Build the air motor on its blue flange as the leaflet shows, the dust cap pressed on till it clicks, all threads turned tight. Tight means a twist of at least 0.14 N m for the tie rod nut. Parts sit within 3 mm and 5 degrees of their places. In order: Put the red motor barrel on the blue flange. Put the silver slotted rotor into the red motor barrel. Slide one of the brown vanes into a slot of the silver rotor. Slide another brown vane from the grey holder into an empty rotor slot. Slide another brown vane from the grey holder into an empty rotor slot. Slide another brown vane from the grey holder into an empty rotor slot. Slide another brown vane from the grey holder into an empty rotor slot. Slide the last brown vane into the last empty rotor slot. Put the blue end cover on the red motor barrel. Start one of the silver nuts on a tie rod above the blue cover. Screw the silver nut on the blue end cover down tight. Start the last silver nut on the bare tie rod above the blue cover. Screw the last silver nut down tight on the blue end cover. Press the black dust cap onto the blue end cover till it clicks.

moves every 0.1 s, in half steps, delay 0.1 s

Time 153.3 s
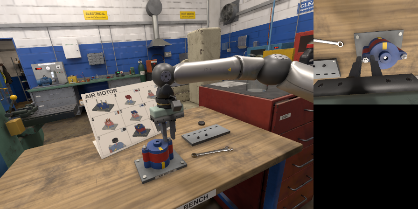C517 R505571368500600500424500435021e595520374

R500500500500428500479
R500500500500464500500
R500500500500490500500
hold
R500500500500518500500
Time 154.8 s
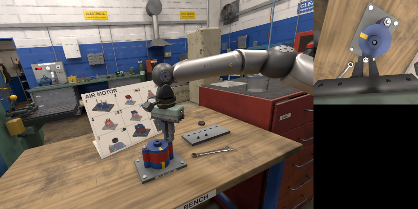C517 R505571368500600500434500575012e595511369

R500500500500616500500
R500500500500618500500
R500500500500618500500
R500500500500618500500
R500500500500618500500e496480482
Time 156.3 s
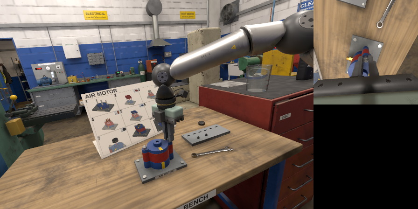C517 R505571368500600500550500413012e591493350

R500500500500516500500
hold
hold
R500500500500498500510
R500500500500498500509
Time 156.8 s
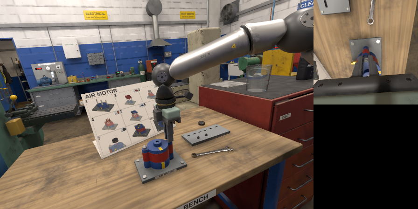C517 R505571368500600500537500407022e591493350

hold
hold
R500500500500482500500
R500500500500436500500
R500500500500398500500
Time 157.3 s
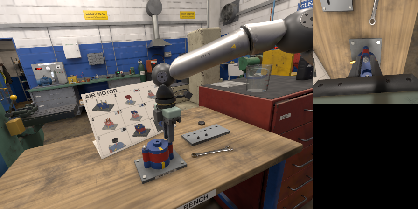C517 R504571368500600500557500418021e591493351

R500500500500386500500
R500500500500384500500
R500500500500382500500
R500500500500382500500
R500500500500382500500e506526530
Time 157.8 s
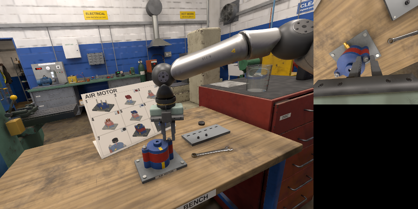C517 R504571368500600500597500525021e593498358

R500500500500382500500
R501500502500384500500
R500500500500382500500
R500500500500382500500
R500500500500384500500
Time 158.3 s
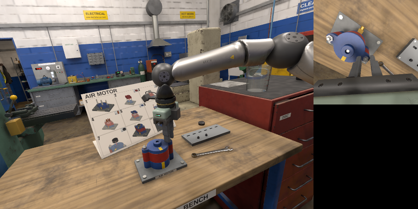C517 R505571368500600500530500595021e595505364

R500500500500382500500
R500500500500382500500
R500500500500382500500e502530521
R500502500500382500500
R500502500500384500500
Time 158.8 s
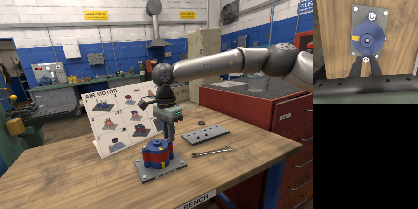C517 R505571368500600500427500568021e595512370

R500500500500384500500
R500500500500382500500
R500500500500382500500
R500500500500382500500
R500500500500388500500e496526511
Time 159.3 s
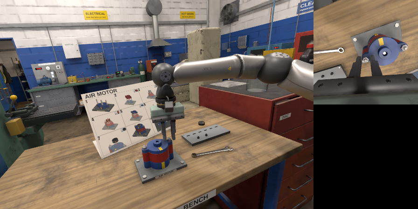C517 R505571368500600500407500464021e595518373

R500500500500404500500
R500500500500430500479
R500500500500464500500
hold
hold
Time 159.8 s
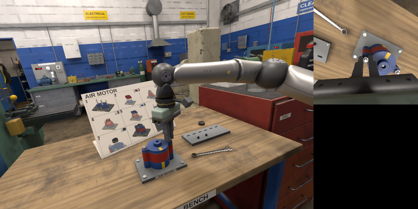C517 R505571368500600500438500421012e595521374

R500500500500518500500
R500500500500564500500
R500500500500600500500
R500500500500612500500e501482493
R500500500500614500500
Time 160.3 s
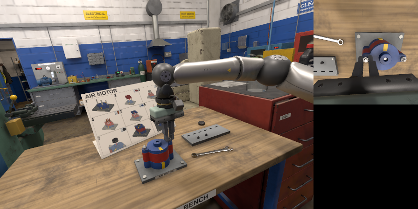C517 R505571368500600500403500475012e595518373

R500500500500616500500
R500500500500616500500
R500500500500616500500
R500500500500614500500
R500500500500614500500e498482487
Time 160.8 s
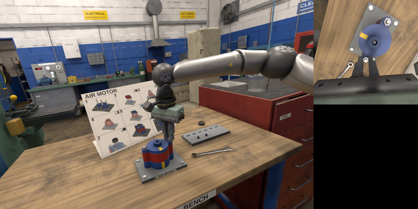C517 R505571368500600500434500575012e595511369

R500500500500616500500
R500500500500616500500
R500500500500616500500
R500500500500614500500
R500500500500614500500
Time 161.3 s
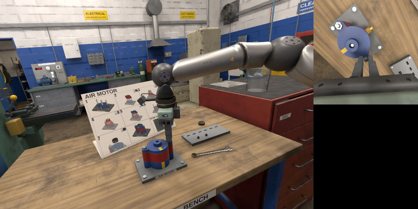C517 R505571368500600500536500593012e595504364

R500500500500616500500
R500500500500616500500e496480482
R500500500500616500500
R500500500500614500500
R500500500500614500500
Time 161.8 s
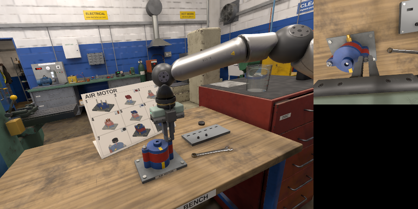C517 R505571368500600500600500499012e594498358

R500500500500616500500
R500500500500616500500
R500500500500614500500
R500500500499614498500e491488478
R500500500499596498500
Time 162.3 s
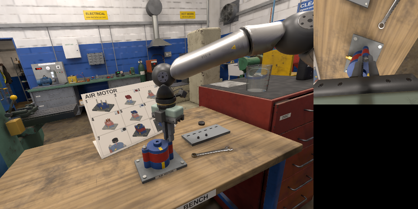C517 R505571368500600500554500416012e591493351

R500500500500552500500
R500500500500516500500
hold
hold
R500500500500498500510
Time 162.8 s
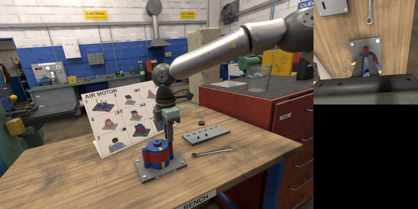C517 R505571368500600500533500406015e591492350

R500500500500498500509
hold
hold
R500500500500482500500
R500500500500436500500
R500500500500398500500
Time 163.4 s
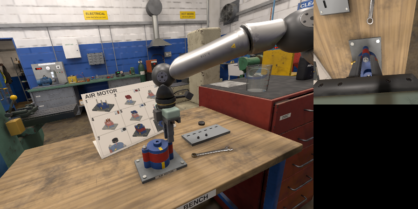C517 R505571368500600500553500415021e591493351

R501500502500386500500
R500500500500382500500e510522529
R500500500500382500500
R500500500500384500500
R500500500501384502500
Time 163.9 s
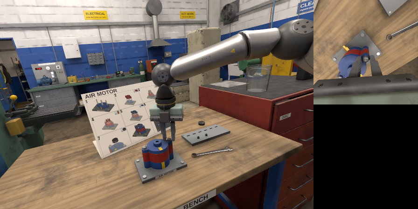C517 R505571368500600500600500499021e593499358

R500502500500382500500
R500500500500382500500
R500500500500382500500e507528528
R500500500500382500500
R500502500500382500500
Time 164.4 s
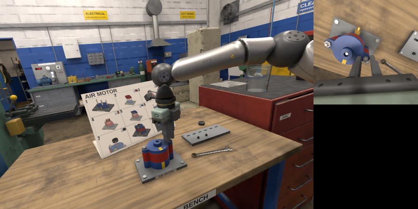C517 R505571368500600500544500590021e595505365

R500500500500382500500
R500500500500384500500
R498500501500384500500
R500500500500382500500
R500500500500382500500
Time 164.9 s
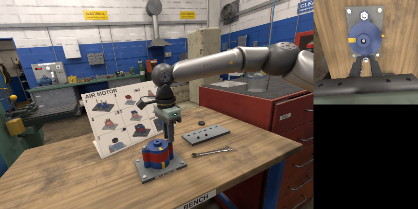C517 R504571368500600500430500571021e595511369

R502502499500382500500e500530518
R500500500500382500500
R500500500500382500500
R499500498499384498500
R500502500500390500500
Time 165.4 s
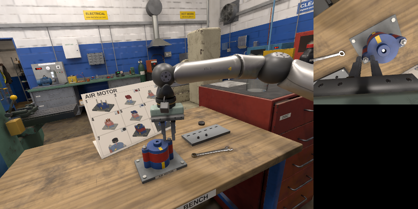C517 R505571368500600500405500468021e595518373

R500502500500404500500
R501500502500428500479
R500500500500464500500
R500500500
hold
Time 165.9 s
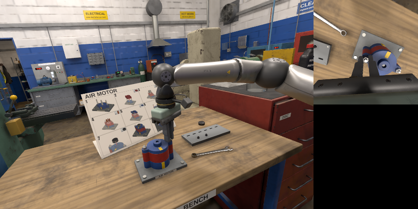C517 R505571368500600500435499424012e595521374

R500500500500518500500
R500500500500562500500e499494498
R500500500500600500500
R500500500500612500500
R500500500500614500500
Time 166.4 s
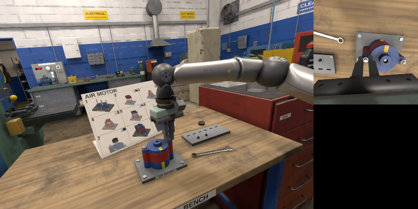C517 R505571368500600500405499468012e595518373

R500500500500614500500
R500500500500614500500e497482490
R500500500500614500500
R500500500500614500500
R500500500500614500500
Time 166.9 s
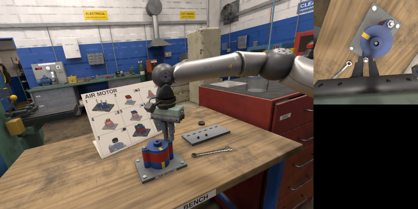C517 R505571368500600500428500569012e595511370

R500500500500614500500
R500500500500614500500
R500500500500616500500
R500500500500614500500e497480484
R500500500500614500500
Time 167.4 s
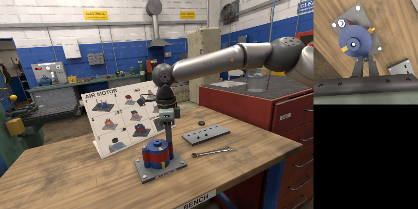C517 R505571368500600500529500596012e595505365

R500500500500614500500
R500500500500616500500
R500500500500614500500
R500500500500614500500
R500500500500614500500
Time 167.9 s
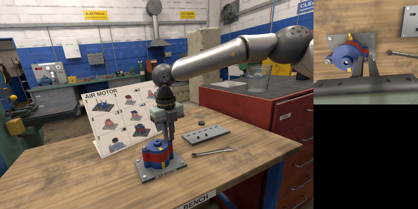C517 R505571368500600500600500508012e593498358

R500500500500614500500e495484480
R500500500500614500500
R500500500500614500500
R500500500500616500500
R500500500500598500500
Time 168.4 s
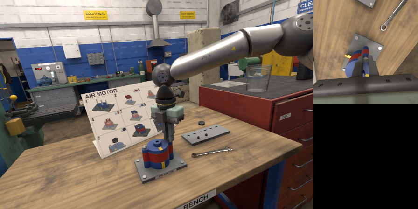C517 R505571368499600500553500415012e592493351

R500500500500550500500
R500500500500514500500
hold
hold
R500500500500500500510
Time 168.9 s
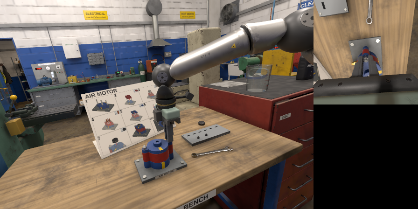C517 R505572368499600500532500405012e591492350

R500500500500500500509
hold
hold
R500500500500480500500
R500500500500434500500
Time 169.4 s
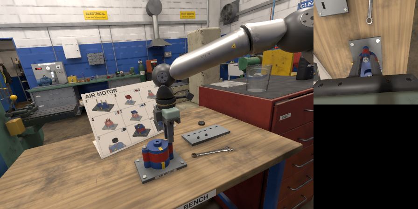C517 R505571368500600500544500410021e591493350

R500500500500398500500
R501500502500386500500e508522530
R500500500502384499500
R500500500500382500500
R500500500500394500500
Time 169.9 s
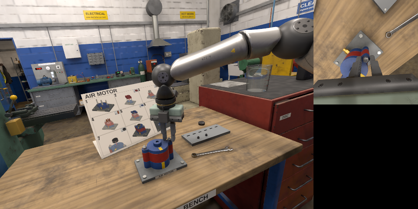C517 R505571368500600500599500487021e593498357

R501502502500426500500
R500500500500450500500
R499500498500460500500
R500502500500512500500
hold
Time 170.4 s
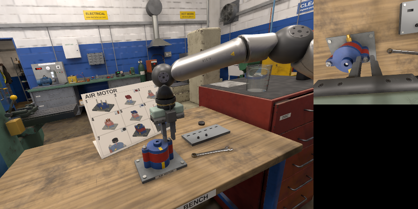C517 R505572368500600500598500521021e594499359

hold
hold
hold
hold
R500500500500492500500
R500498500500454500500
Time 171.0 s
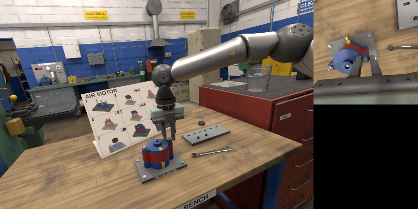C517 R505572368500600500597500523021e593499359

R500500500500416500500
R500500500500398500500
R500500500500394500500
R500500500500394500500
R500500500500394500500e505528524
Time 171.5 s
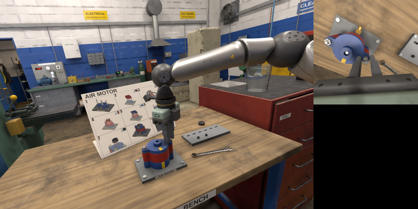C517 R505571368500600500531500595021e594504364

R500500500500394500500
R501500502500394500500
R500500500500394500500
R500500500500394500500
R500500500499394498500
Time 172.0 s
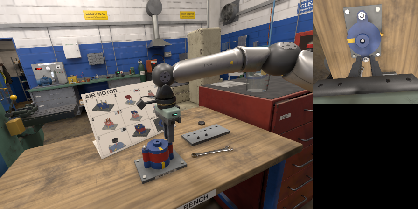C517 R505571368500600500436500577021e595511369

R499500498499396498500
R499500498500406500500
R500500500500420500479
R500500500500452500500
R500500500
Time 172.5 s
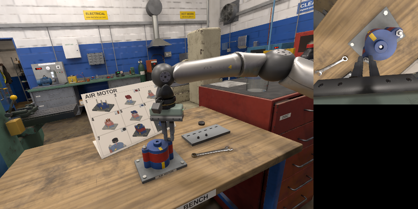C517 R505571368500600500402500520012e595515371

hold
R500500500500508500500
R500500500500548500500e502498499
R500500500500590500500
R500500500500606500500
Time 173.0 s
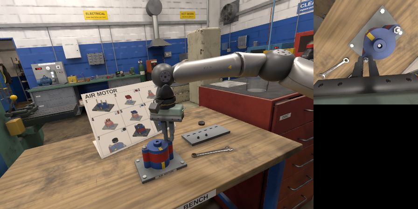C517 R505571368500600500421500561012e595514370

R500500500500610500500
R500500500500612500500
R500500500500610500500
R502500499500610500500
R502500499500612500500
